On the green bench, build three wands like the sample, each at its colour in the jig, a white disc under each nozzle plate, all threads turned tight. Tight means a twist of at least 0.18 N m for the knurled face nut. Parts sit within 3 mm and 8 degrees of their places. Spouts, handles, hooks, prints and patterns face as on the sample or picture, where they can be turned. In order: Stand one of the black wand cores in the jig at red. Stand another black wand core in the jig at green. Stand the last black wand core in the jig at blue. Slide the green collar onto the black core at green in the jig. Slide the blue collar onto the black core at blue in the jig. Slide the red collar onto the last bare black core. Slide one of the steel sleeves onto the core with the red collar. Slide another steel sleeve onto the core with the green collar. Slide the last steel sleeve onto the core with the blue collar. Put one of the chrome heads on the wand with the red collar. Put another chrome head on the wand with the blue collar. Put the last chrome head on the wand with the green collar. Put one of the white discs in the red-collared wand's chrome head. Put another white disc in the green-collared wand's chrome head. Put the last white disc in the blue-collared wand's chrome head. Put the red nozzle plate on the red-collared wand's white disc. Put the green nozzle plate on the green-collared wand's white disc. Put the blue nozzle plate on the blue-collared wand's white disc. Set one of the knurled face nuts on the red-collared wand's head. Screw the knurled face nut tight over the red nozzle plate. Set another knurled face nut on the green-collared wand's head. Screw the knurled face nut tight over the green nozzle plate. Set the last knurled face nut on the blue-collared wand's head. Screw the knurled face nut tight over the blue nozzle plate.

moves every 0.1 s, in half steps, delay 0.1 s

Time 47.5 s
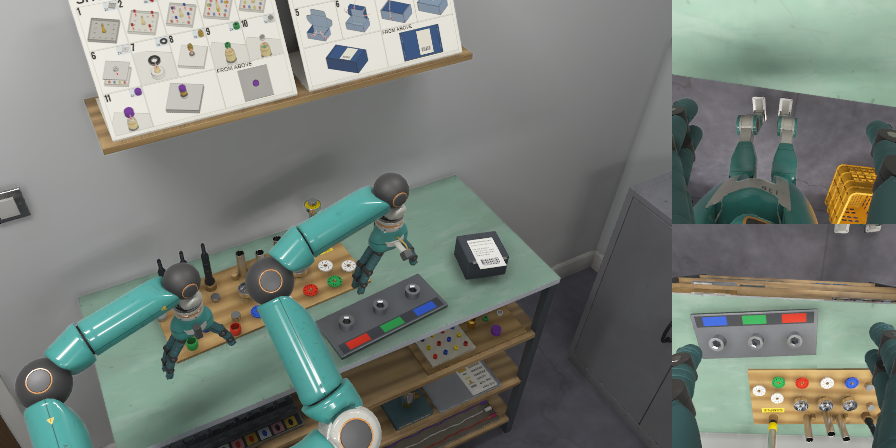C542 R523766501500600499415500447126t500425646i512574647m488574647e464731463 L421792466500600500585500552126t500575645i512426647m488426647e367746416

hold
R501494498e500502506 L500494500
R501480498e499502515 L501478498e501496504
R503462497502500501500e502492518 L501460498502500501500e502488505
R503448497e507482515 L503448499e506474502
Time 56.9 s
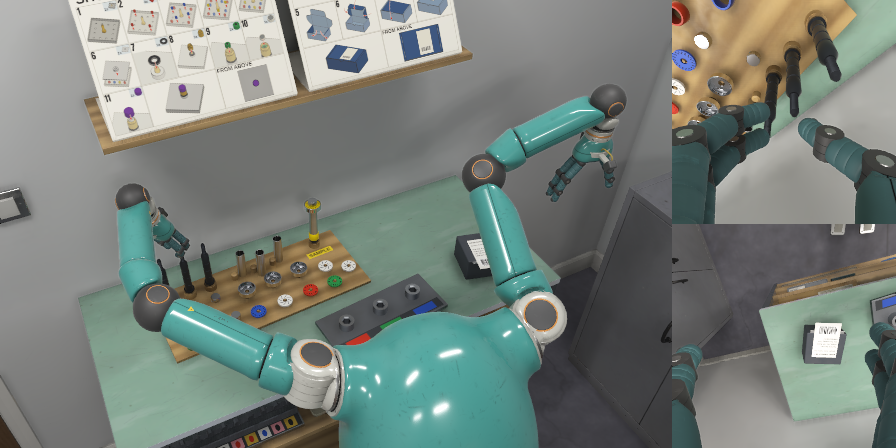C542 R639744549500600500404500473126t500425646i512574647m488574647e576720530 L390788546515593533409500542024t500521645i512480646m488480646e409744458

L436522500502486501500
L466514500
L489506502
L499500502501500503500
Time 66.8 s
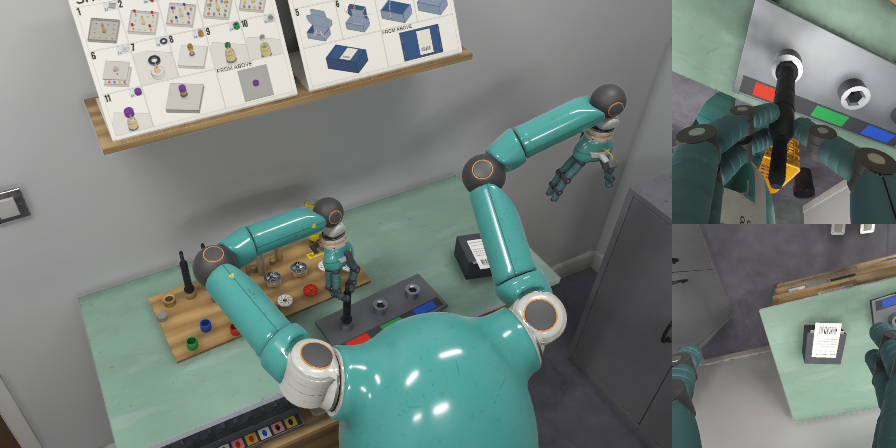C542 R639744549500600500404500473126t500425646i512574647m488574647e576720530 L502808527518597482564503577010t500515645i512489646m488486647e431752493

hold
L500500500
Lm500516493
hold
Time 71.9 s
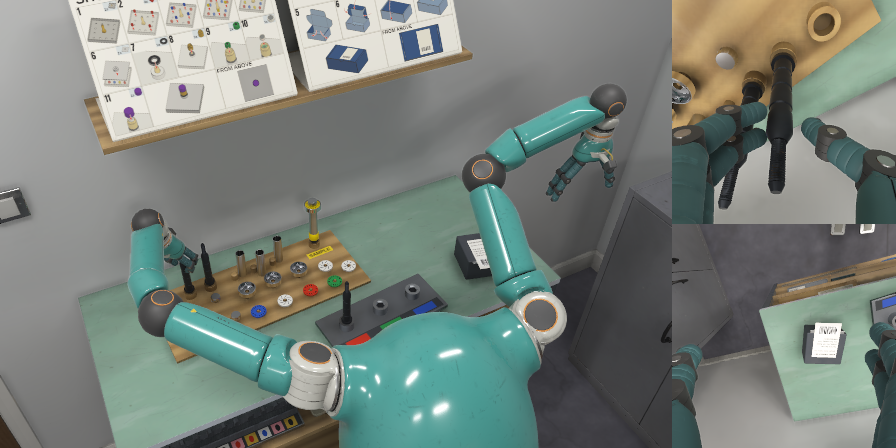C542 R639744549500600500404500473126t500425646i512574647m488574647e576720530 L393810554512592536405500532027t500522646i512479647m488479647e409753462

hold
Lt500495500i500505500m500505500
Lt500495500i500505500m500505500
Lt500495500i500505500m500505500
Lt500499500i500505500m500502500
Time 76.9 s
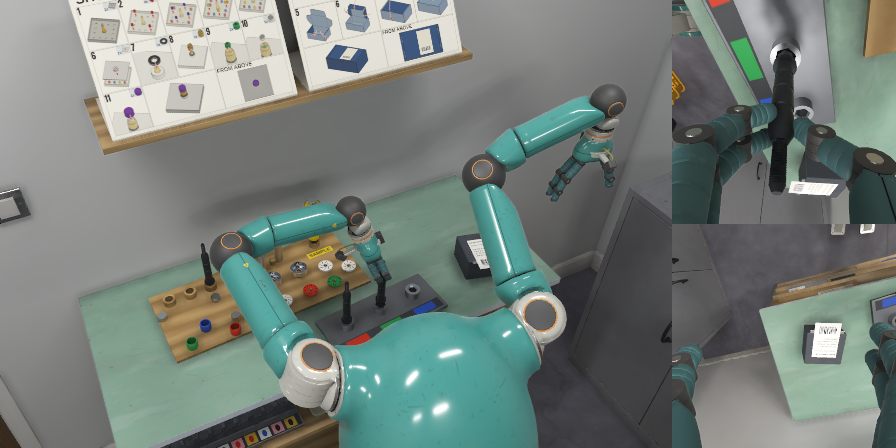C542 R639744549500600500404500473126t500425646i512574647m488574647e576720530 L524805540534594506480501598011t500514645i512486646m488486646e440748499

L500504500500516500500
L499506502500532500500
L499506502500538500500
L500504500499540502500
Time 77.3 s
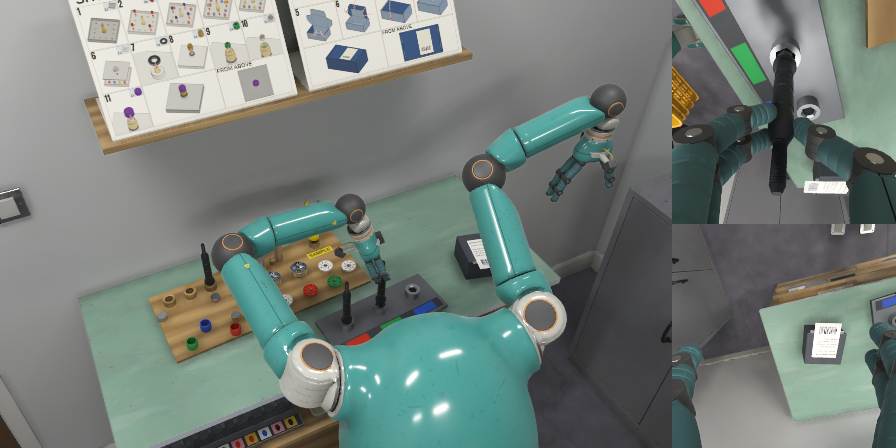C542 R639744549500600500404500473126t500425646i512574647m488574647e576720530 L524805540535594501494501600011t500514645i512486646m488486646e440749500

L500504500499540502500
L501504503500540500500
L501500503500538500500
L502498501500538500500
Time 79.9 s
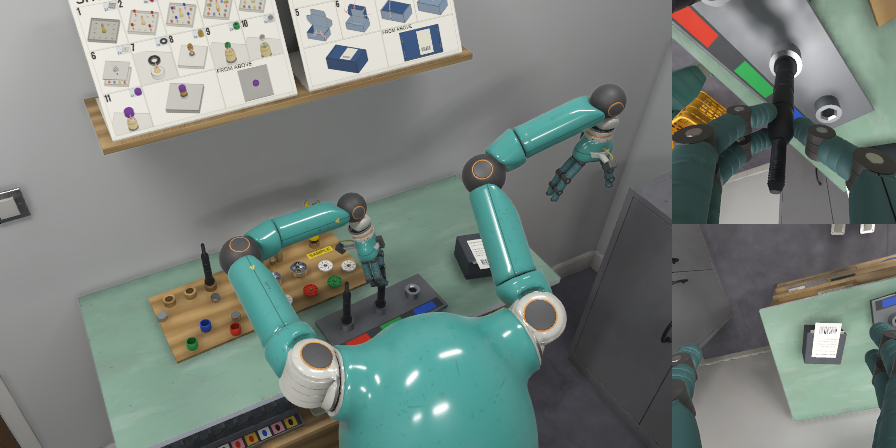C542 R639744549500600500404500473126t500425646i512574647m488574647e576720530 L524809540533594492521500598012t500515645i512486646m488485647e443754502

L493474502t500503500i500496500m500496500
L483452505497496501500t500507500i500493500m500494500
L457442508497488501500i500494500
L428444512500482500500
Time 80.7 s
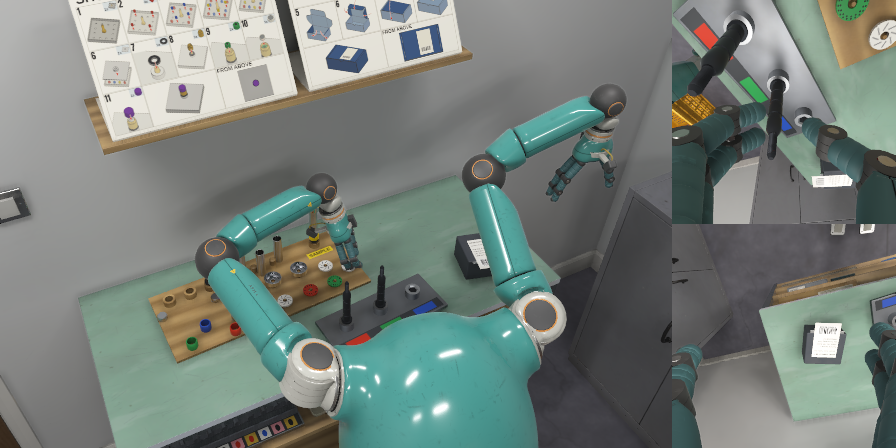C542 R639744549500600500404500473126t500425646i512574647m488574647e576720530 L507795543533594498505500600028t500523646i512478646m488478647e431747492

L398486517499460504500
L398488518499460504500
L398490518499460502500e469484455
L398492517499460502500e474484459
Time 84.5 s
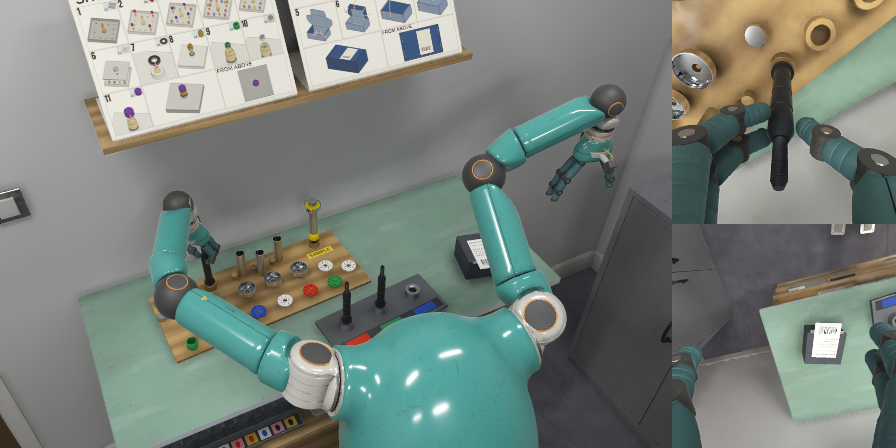C542 R639744549500600500404500473126t500425646i512574647m488574647e576720530 L406810562508596525405500531017t500517646i512482646m488484647e414754473

Lt500500499i500502500m500501500
Lt500495497i500503498m500504498
Lt500488495i500507497m500509496
Lt500483493i500511496m500512495
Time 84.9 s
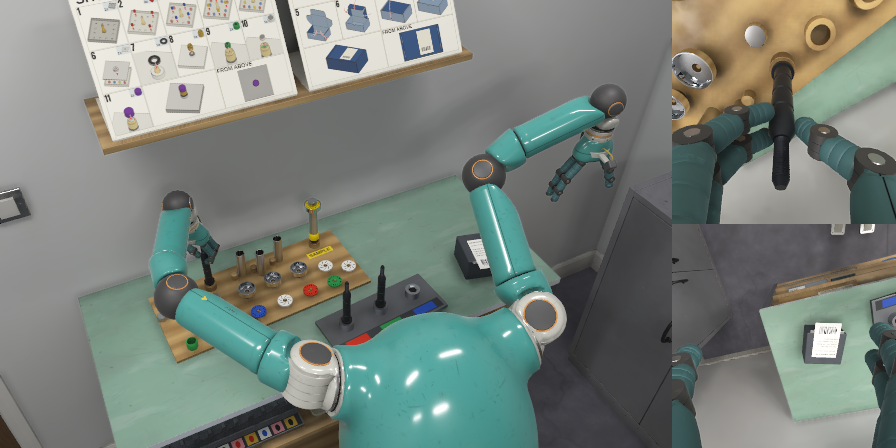C542 R639744549500600500404500473126t500425646i512574647m488574647e576720530 L406810562508596525405500531014t500516645i512485647m488486647e414754473

L500494500i500511496
L500474500m500512495
L504456499
L522452499e504470501
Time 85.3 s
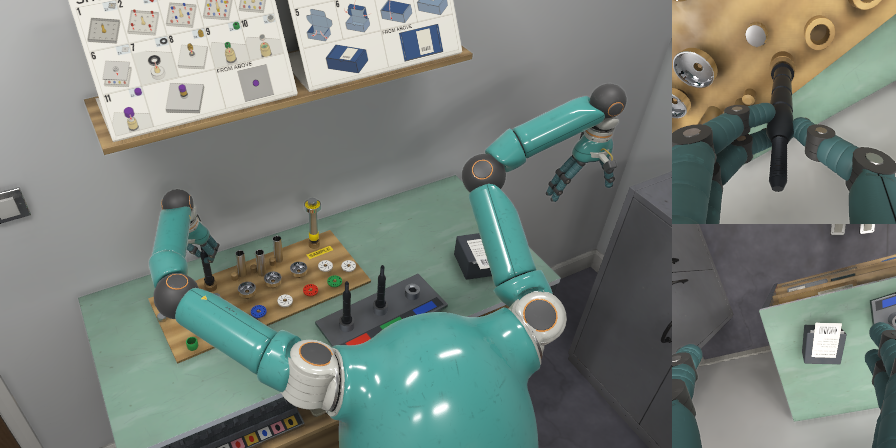C542 R639744549500600500404500473126t500425646i512574647m488574647e576720530 L406808562508596526405500531011t500514645i512485646m488486646e414753473

L545460499498504499500
L575472497498510499500
L598484495500516500500
L606488494500520500500
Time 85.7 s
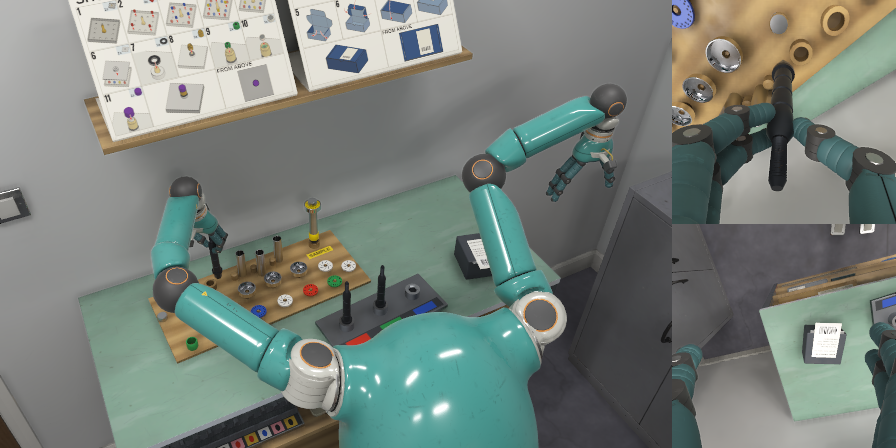C542 R639744549500600500404500473126t500425646i512574647m488574647e576720530 L413800562509596525406500533011t500514645i512485646m488486646e415747473

L608492494500524500500
L608494494501526498500
L608496494499526497500
L608496496498526499500
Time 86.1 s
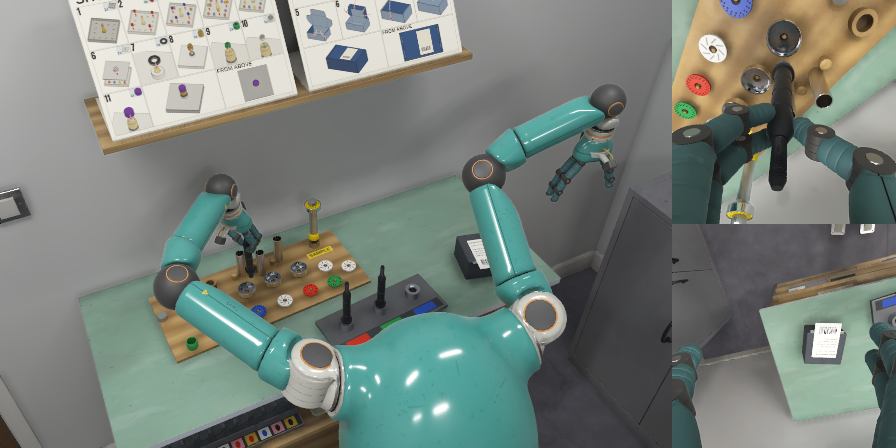C542 R639744549500600500404500473126t500425646i512574647m488574647e576720530 L439797560513596523413500550011t500514645i512485646m488486646e416746473

L608498494500526500500
L608498494501526498500e523490530
L608498494501526498500
L606498496500526500500
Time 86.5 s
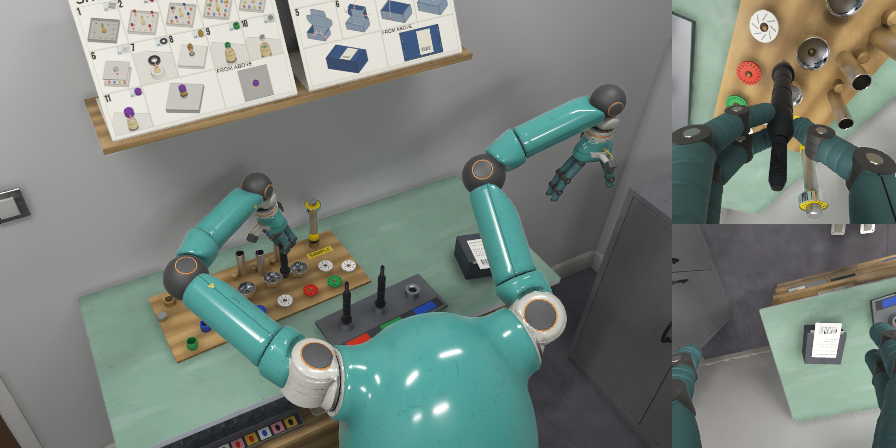C542 R639744549500600500404500473126t500425646i512574647m488574647e576720530 L462797559517596520425500566011t500514645i512485646m488486646e420745480

L608500496500526500500
L608500496501526498500
L606500494501526498500
L608500494500526500500
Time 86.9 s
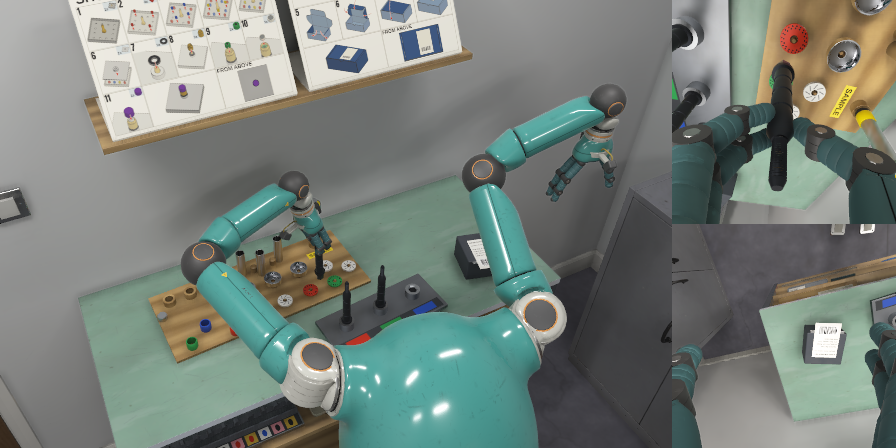C542 R639744549500600500404500473126t500425646i512574647m488574647e576720530 L486797557521596517439500579011t500514645i512485646m488486646e428744489

L606500496500524500500
L608502496500524500500
L608502494501526498500
L606504496501526498500
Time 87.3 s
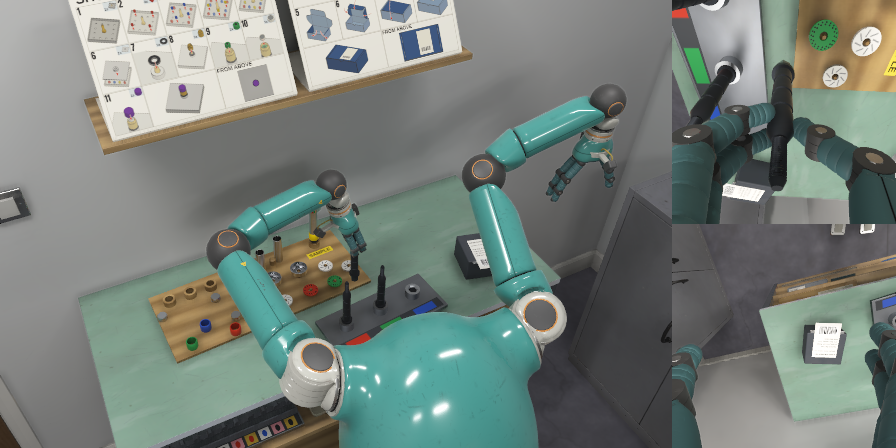C542 R639744549500600500404500473126t500425646i512574647m488574647e576720530 L510797556523596512455500589011t500514645i512485646m488486646e441744499

L604506495500526500500
L606506496500526500500e581498534
L602508494501522498500
L587512495501514498500
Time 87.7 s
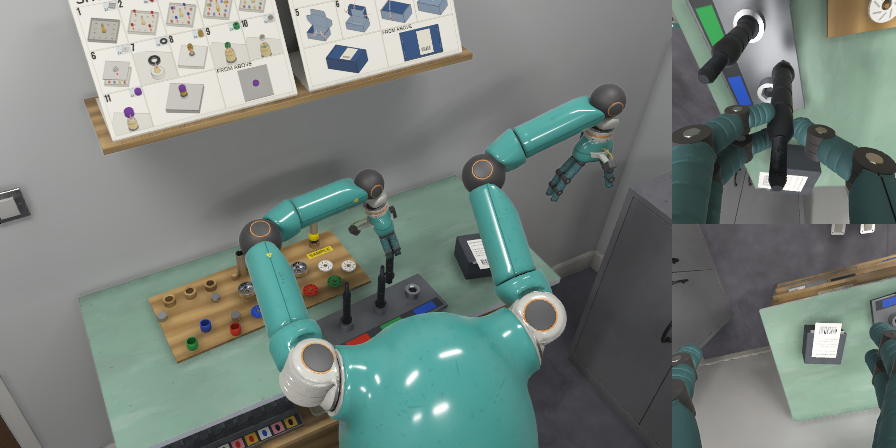C542 R639744549500600500404500473126t500425646i512574647m488574647e576720530 L533798555526596507474500596011t500514645i512485646m488486646e457745507

L561514496
L530508498
hold
hold
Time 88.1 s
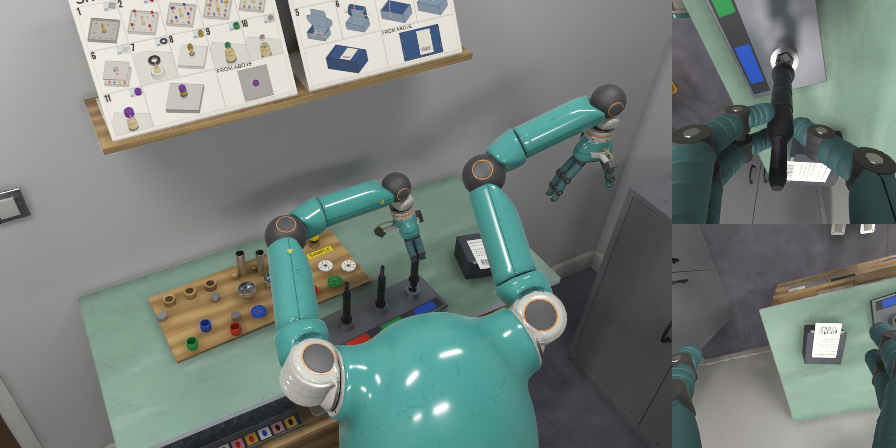C542 R639744549500600500404500473126t500425646i512574647m488574647e576720530 L547800554526596505480500598011t500514645i512485646m488486646e468746511

hold
L501510503499500504500
L503520503498500506500
L504524501
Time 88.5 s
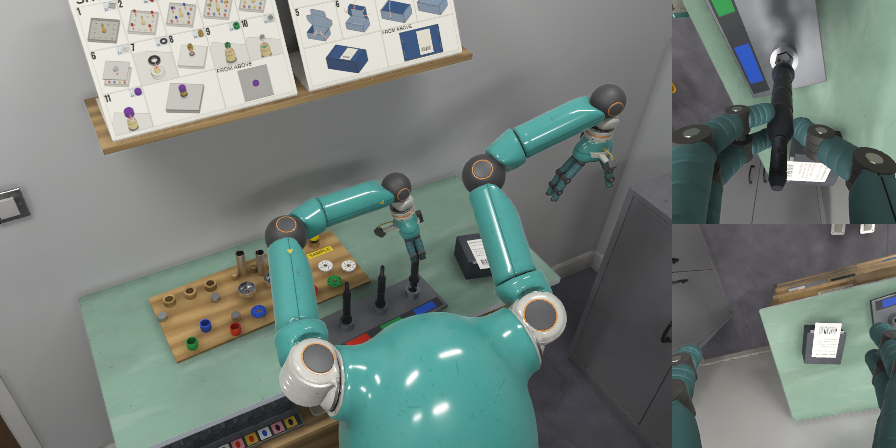C542 R639744549500600500404500473126t500425646i512574647m488574647e576720530 L547801554526596505480500598011t500514645i512485646m488486646e469746511

L500522500499500502500
L498514499
hold
hold
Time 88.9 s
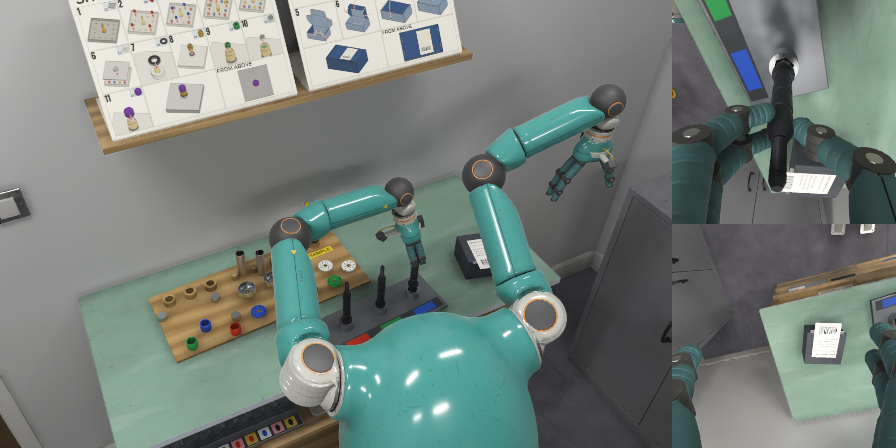C542 R639744549500600500404500473126t500425646i512574647m488574647e576720530 L547805554524597505480500598011t500514645i512485646m488486646e470748511

L500504500500516500500
L499504502500532500500
L501504503500538500500
L502504501500540500500
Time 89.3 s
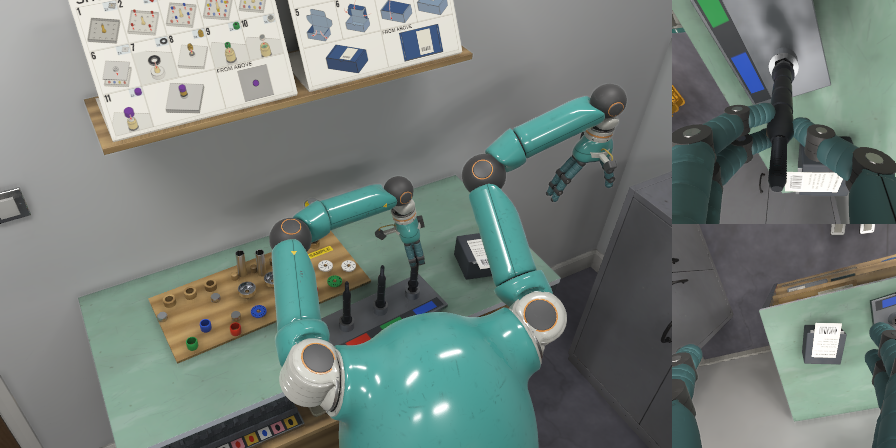C542 R639744549500600500404500473126t500425646i512574647m488574647e576720530 L547805554524597502491500600011t500514645i512485646m488486646e471749511

L502502501500540500500
L502500501500538500500
L500500500500538500500
L500500500500538500500t500486494i500512495
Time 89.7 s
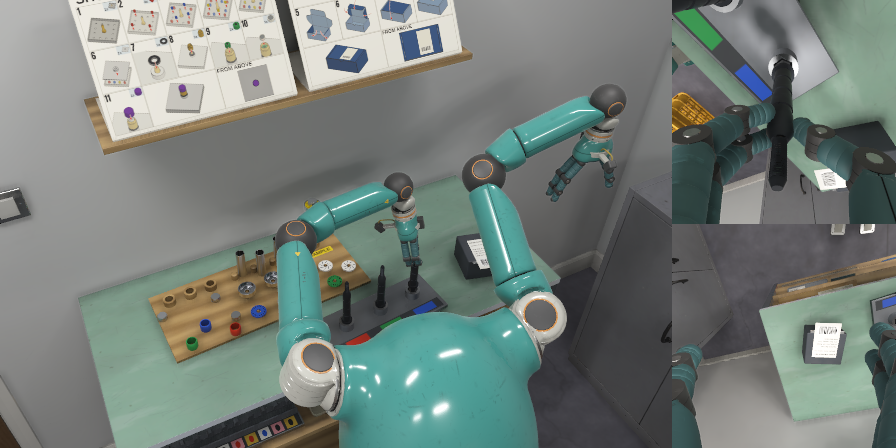C542 R639744549500600500404500473126t500425646i512574647m488574647e576720530 L547806554524597495520500598011t500514645i512485646m488486646e474752512

L502500501500538500500
L500500500500494500500
hold
hold
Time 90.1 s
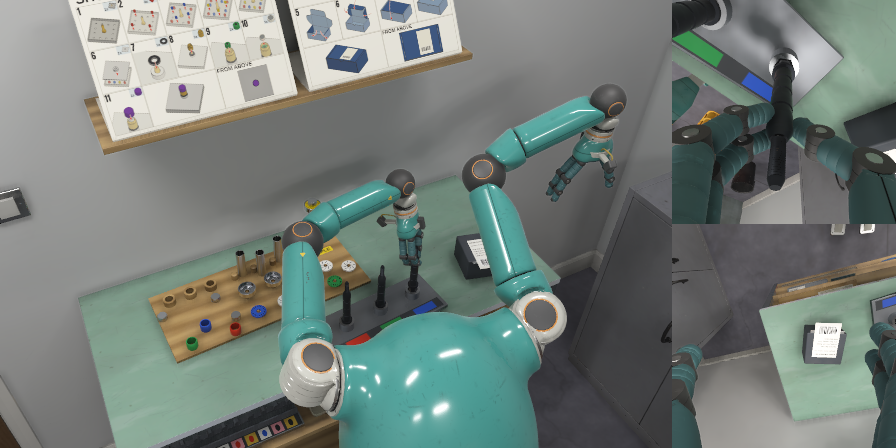C542 R639744549500600500404500473126t500425646i512574647m488574647e576720530 L548806554522597491536501593010t500513645i512485646m488487646e476753513

hold
hold
L500500500500498500500
L500502500500486500500t500492497i500509497m500508497
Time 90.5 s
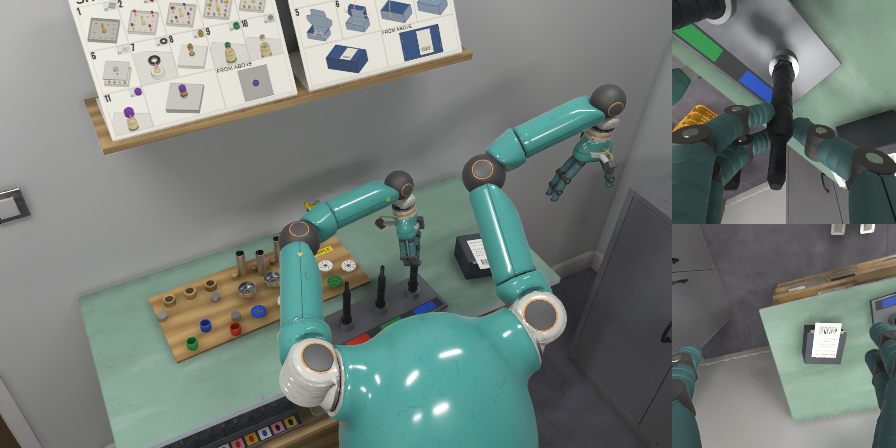C542 R639744549500600500404500473126t500425646i512574647m488574647e576720530 L547806554523597492531500595010t500513645i512485646m488487646e475752512

L498504499500476500500
L498508499500482500500t500491497
L500510500
L500512500
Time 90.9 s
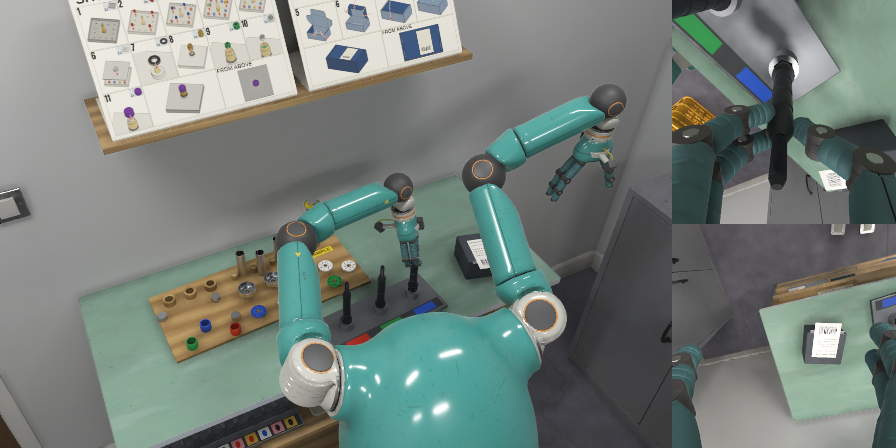C542 R639744549500600500404500473126t500425646i512574647m488574647e576720530 L547807554524597495520500598011t500514645i512485646m488487646e474752512

L500510500
L500510500
L500510500
L500508500
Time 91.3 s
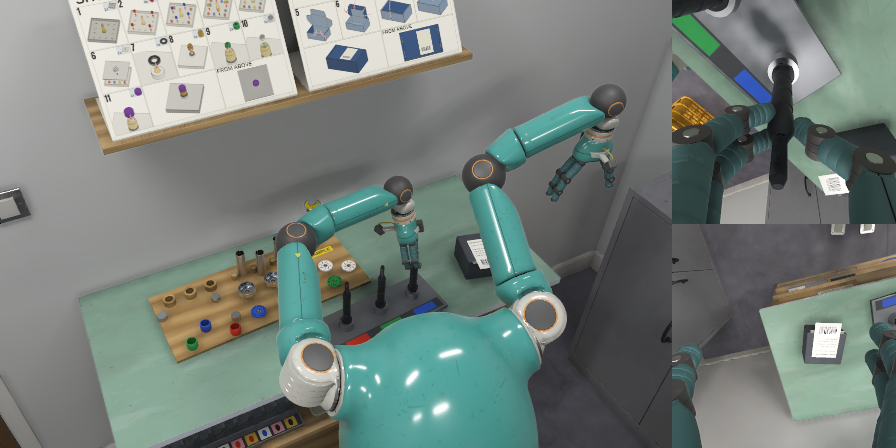C542 R639744549500600500404500473126t500425646i512574647m488574647e576720530 L547809554524597495520500598011t500514645i512485646m488487646e473753512

hold
hold
L500502500500502500500t500493497i500506498m500506498
L500500500t500498499i500502499m500502499
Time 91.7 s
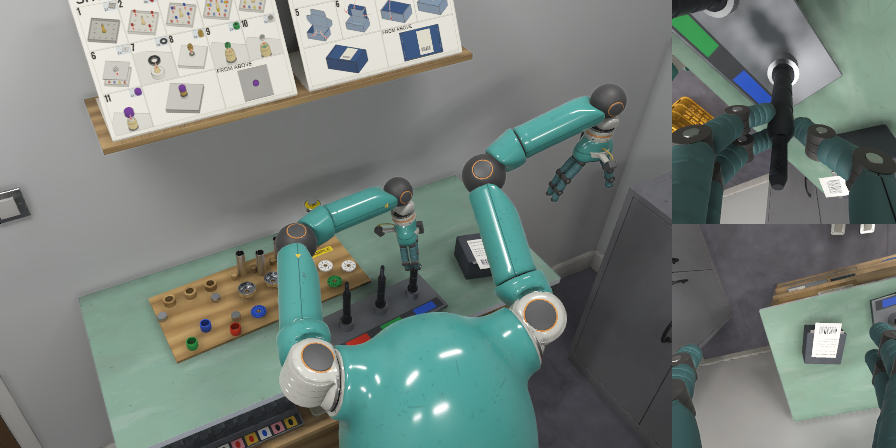C542 R639744549500600500404500473126t500425646i512574647m488574647e576720530 L547810554524597495520500598011t500514645i512485646m488487646e473754512

L500500500500502500500t500501500i500499500m500499500
L500494500t500502500i500498500m500498500
L498472499500498500500t500503500i500497500m500497500
L491446497500496500500t500504500i500496500m500496500
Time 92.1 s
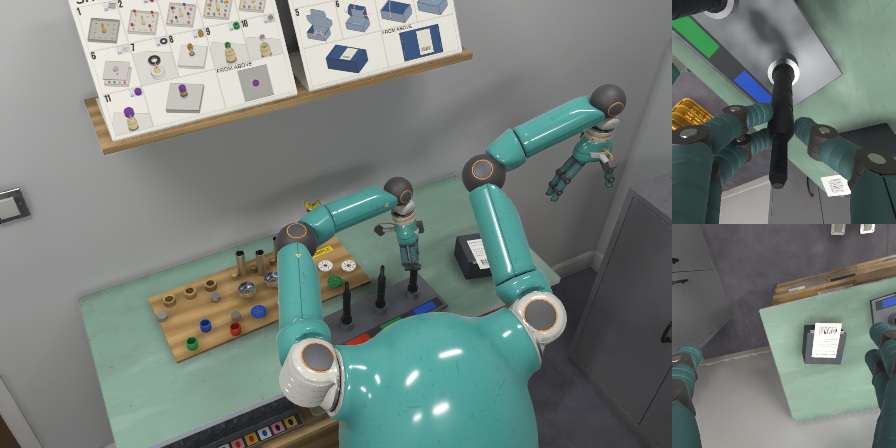C542 R639744549500600500404500473126t500425646i512574647m488574647e576720530 L547809554524597495521500598015t500516645i512483646m488485646e474754512

L471428492t500511500i500489500m500488500
L450424486i500492500m500490500
L427434478499500497500
L412452473t500502500
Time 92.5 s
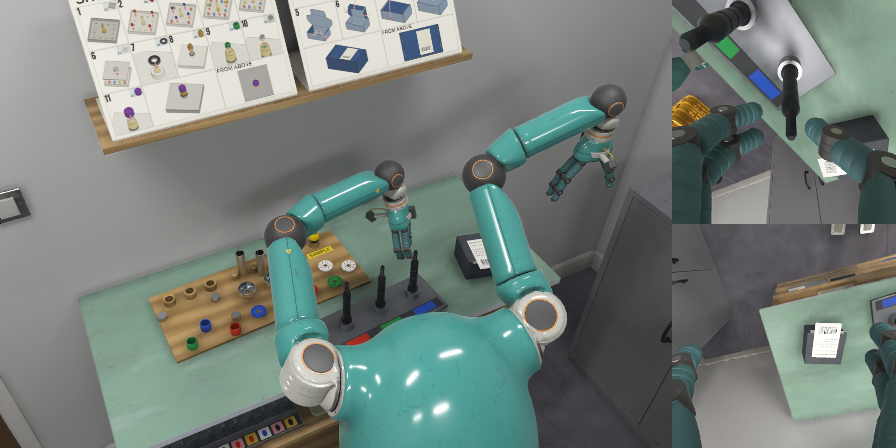C542 R639744549500600500404500473126t500425646i512574647m488574647e576720530 L541795553524597495519500598032t500525646i512475646m488477646e468746510

L404470472499498497500
L402480471499498496500
L401490469498500495500
L396496469497500497500
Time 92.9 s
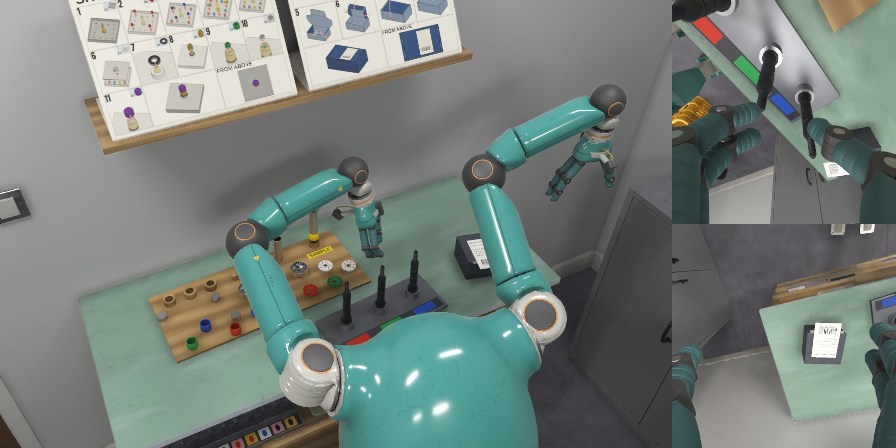C542 R639744549500600500404500473126t500425646i512574647m488574647e576720530 L518787546527596496518499598036t500527646i512474646m488474646e448744503

L398502470497500497500
L398506470499498497500
L400510470499498497500
L398514470499500497500
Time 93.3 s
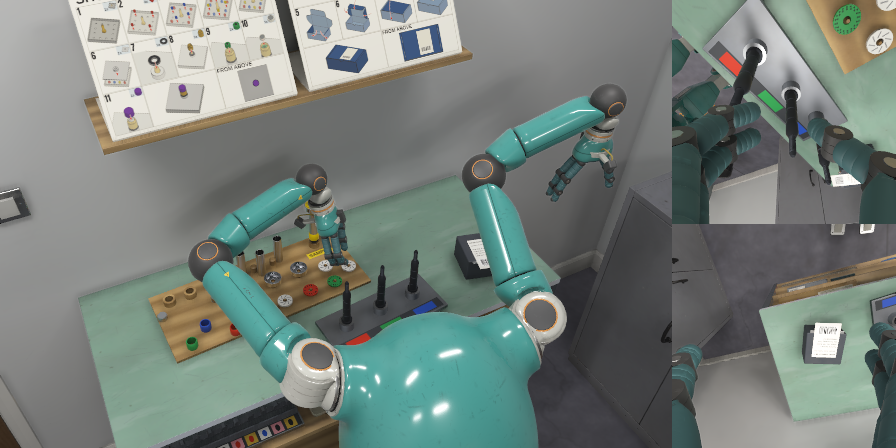C542 R639744549500600500404500473126t500425646i512574647m488574647e576720530 L496788539529595495517500598036t500527646i512474646m488474646e430746491

L401518469499500496500
L400520470e447506428
L402522471499500497500e457500431
L403524469497500497500e460508433
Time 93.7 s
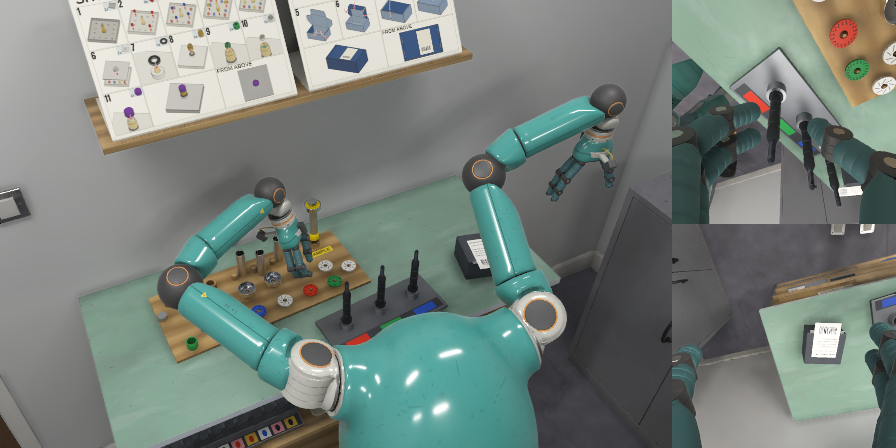C542 R639744549500600500404500473126t500425646i512574647m488574647e576720530 L474792533532595495517499599036t500527646i512474646m488474646e416748476

L402528471497498497500e466510435
L402526471499498497500
L404528472501500496500
L405534470499500497500
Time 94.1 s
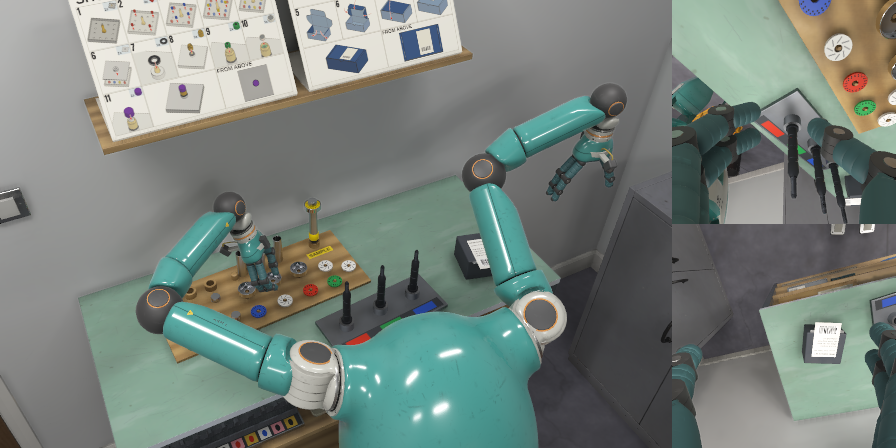C542 R639744549500600500404500473126t500425646i512574647m488574647e576720530 L453797526535594495516500599036t500527646i512474646m488474646e409749461

L404534472499498497500
L404536472
L406540472501500498500
L408542471499500497500
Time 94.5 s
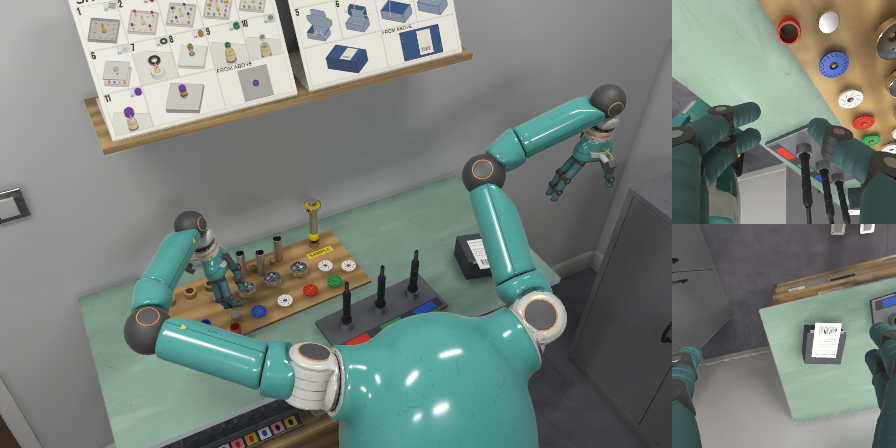C542 R639744549500600500404500473126t500425646i512574647m488574647e576720530 L432805520537593495515500599036t500527646i512474646m488474646e405751450

L410546472499498497500
L411550474501498498500
L413556475501498498500
L421560476
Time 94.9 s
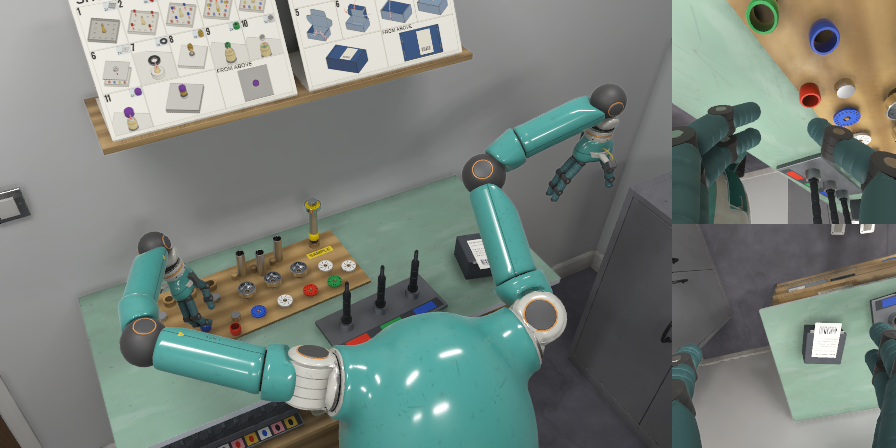C542 R639744549500600500404500473126t500425646i512574647m488574647e576720530 L412816514540592495514499599036t500527646i512474646m488474646e404754445

L443562482500500500500
L465556490e500514513
L482534496e500506511
Le499504502
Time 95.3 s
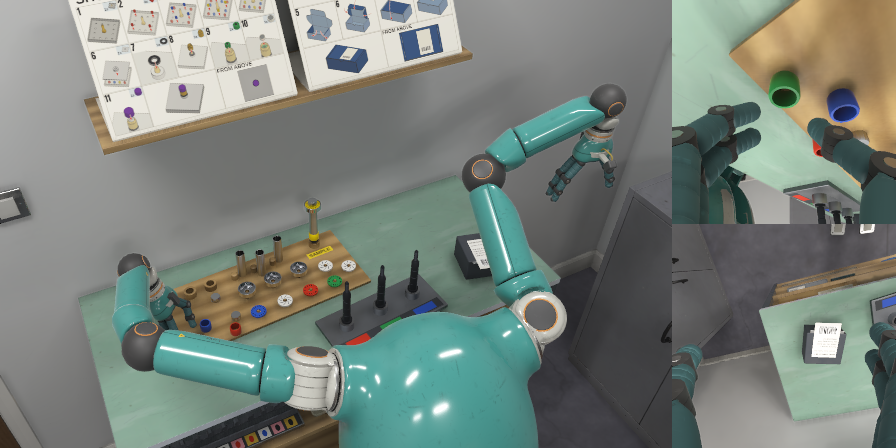C542 R639744549500600500404500473126t500425646i512574647m488574647e576720530 L401828511541591495514499599036t500527646i512474646m488474646e403758445

hold
hold
L500498500500500500500
hold
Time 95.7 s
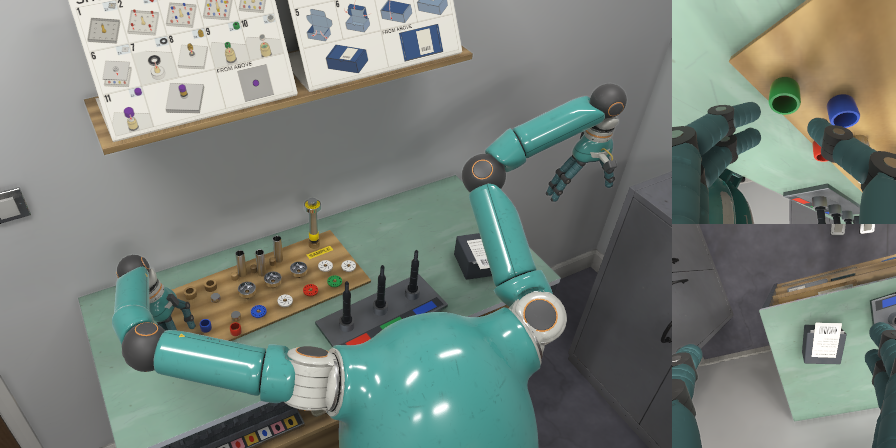C542 R639744549500600500404500473126t500425646i512574647m488574647e576720530 L401828511540591495514499599036t500527646i512474646m488474646e403759446

L502508501
L503524503
L503536503498502499500
L502540501
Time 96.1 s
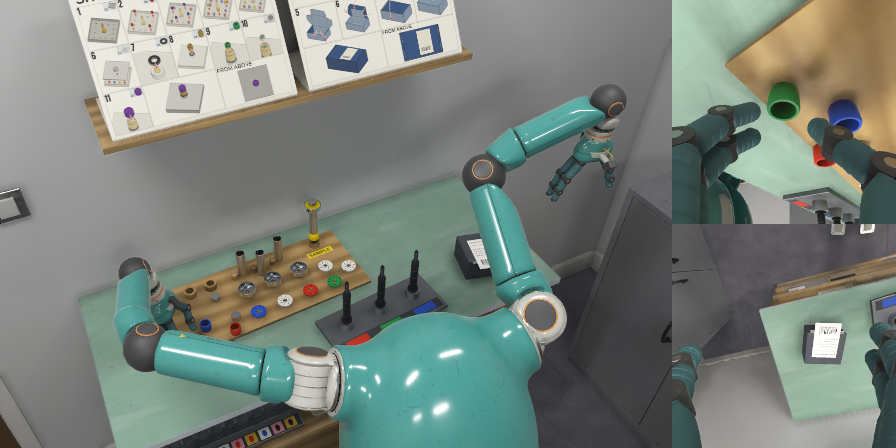C542 R639744549500600500404500473126t500425646i512574647m488574647e576720530 L401832511540591494515500599036t500527646i512474646m488474646e403760446

L500530500500500500500
hold
hold
hold
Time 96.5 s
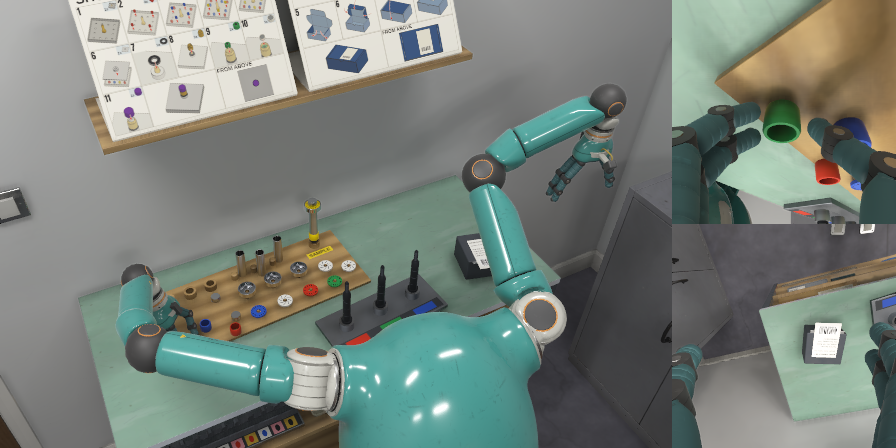C542 R639744549500600500404500473126t500425646i512574647m488574647e576720530 L402837511541591494515500599036t500527646i512474646m488474646e404763448

Lt500495500i500504500m500505500
hold
Lt500495500i500504501
Lt500495500i500504501m500504500
Lt500495500i500504500m500504500
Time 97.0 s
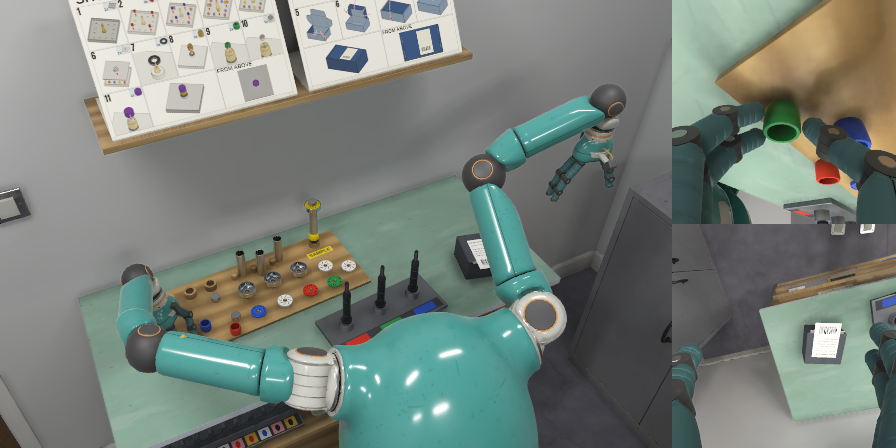C542 R639744549500600500404500473126t500425646i512574647m488574647e576720530 L402836511541591494515500599028t500523645i512477646m488478646e404763448

Lt500498500i500505500m500501500
Li500502500
Lt500495498i500504499m500504499
Lt500491497i500506498m500507498
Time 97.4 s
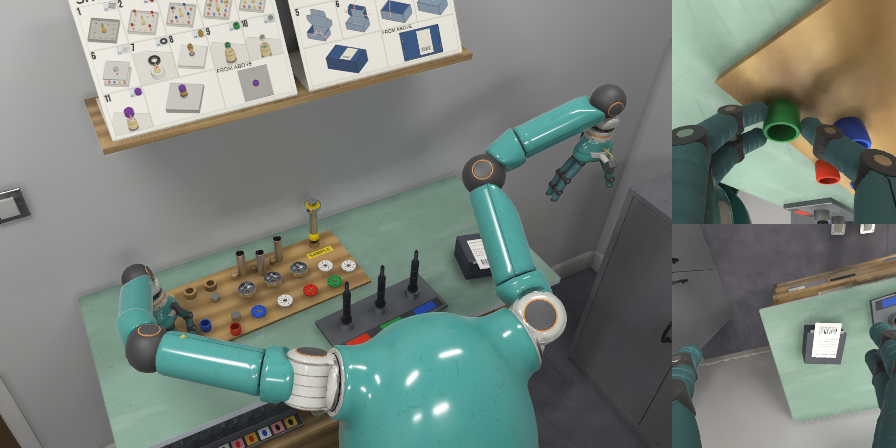C542 R639744549500600500404500473126t500425646i512574647m488574647e576720530 L402836511541591494515500599025t500521646i512480647m488479647e404763448

Lt500489496i500508497m500508497
L500492500
L504476501m500508498
L523460506
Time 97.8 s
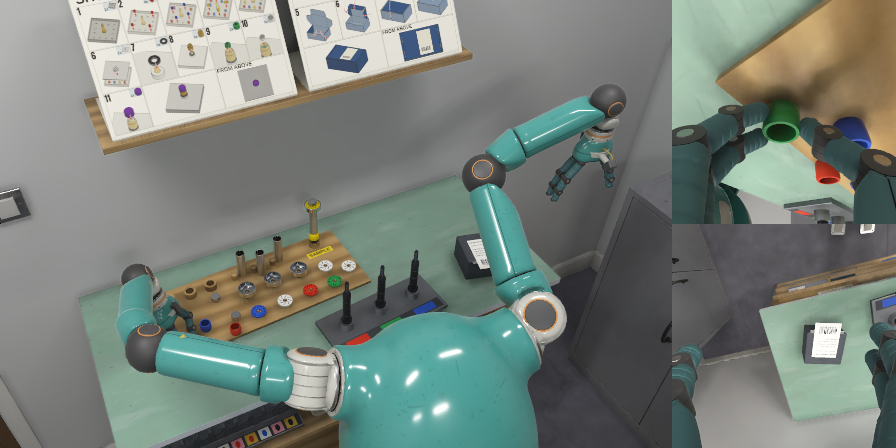C542 R639744549500600500404500473126t500425646i512574647m488574647e576720530 L402836511541591494515500599022t500519645i512481647m488480646e404763448

L553450513
L576444519
L588446521
L592448522
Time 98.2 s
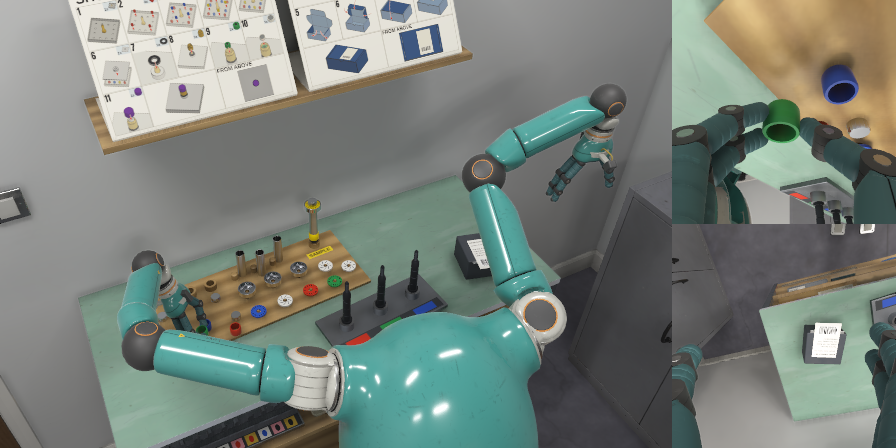C542 R639744549500600500404500473126t500425646i512574647m488574647e576720530 L412826514540591494515500599022t500519645i512481647m488480647e403758446

L596450524
L596452524e506484519
L597454524e508484526
L597454524
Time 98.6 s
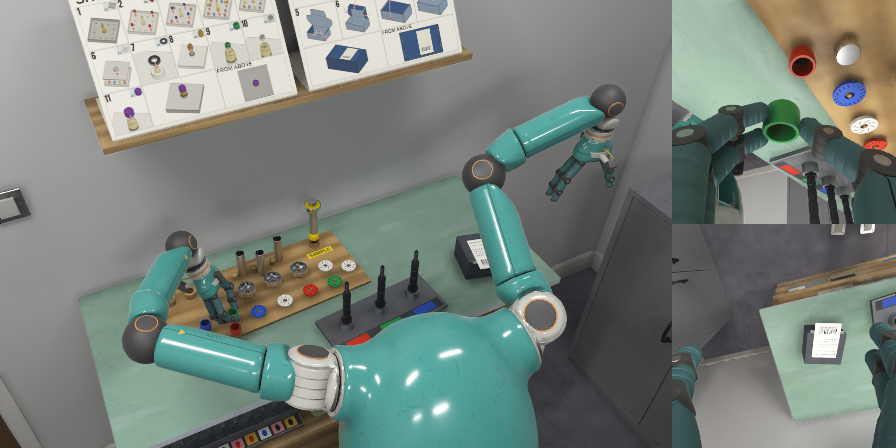C542 R639744549500600500404500473126t500425646i512574647m488574647e576720530 L429816518540591494515500599022t500519645i512481647m488480647e404754448

L597458524
L597456524
L597458524
L600458523
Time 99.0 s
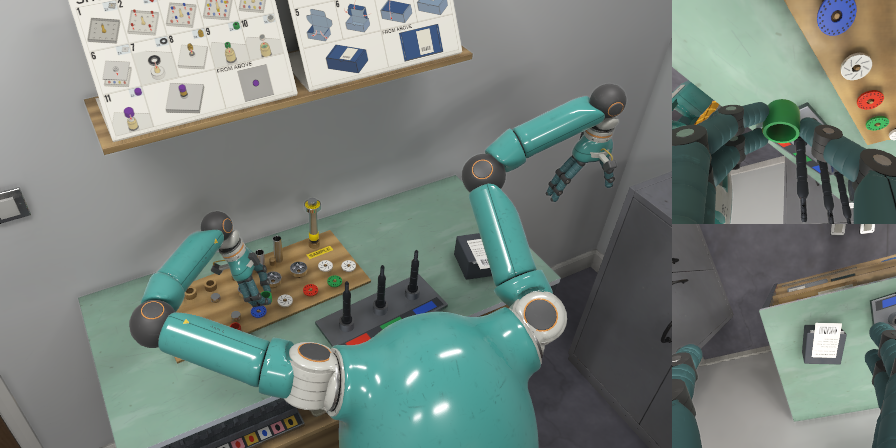C542 R639744549500600500404500473126t500425646i512574647m488574647e576720530 L453805524540591494515500599022t500519645i512481647m488480647e407753456

L597460524
L599462525e529490561
L599464525e536482564
L600466523
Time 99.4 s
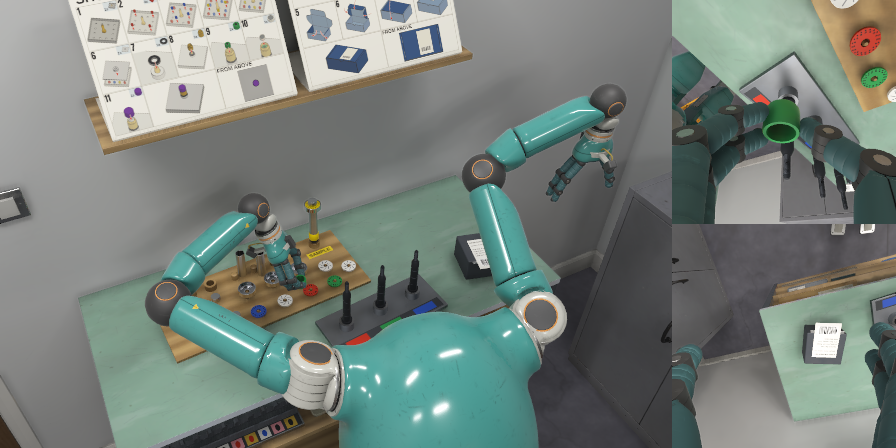C542 R639744549500600500404500473126t500425646i512574647m488574647e576720530 L472797528540591494515500599022t500519645i512481647m488480647e412751469

L600466523
L602472524
L603474526
L603480526
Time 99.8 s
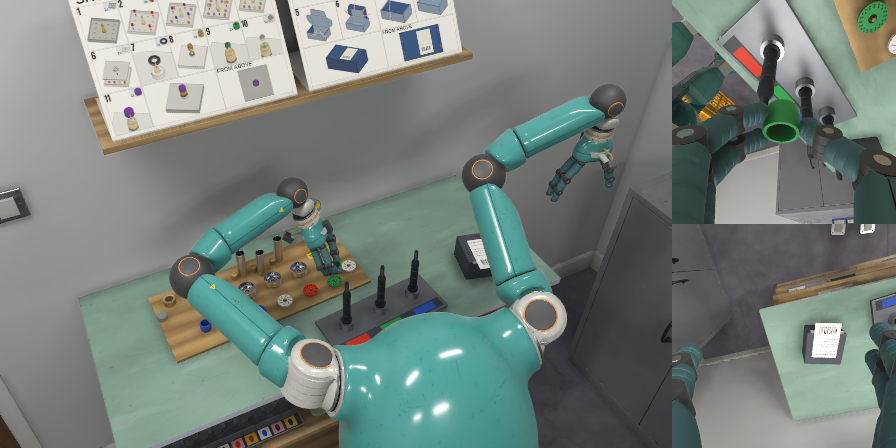C542 R639744549500600500404500473126t500425646i512574647m488574647e576720530 L497789534540591494515500599022t500519645i512481647m488480647e423748484

L604488525
L590506522
L567528515
L539532510
